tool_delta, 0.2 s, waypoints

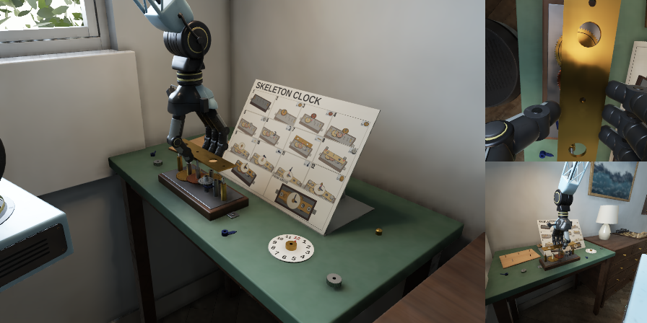R -122 368 895, 1 100 0, 78 -1 62, 47, tips 0 -18 176, 30 52 178, 0 52 178, -30 52 178. Base. Camera 494, 0 40 92, 100 0 0

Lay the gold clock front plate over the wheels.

R500499511499501500485t500516494i500491499m500490499r500490499 B500500500
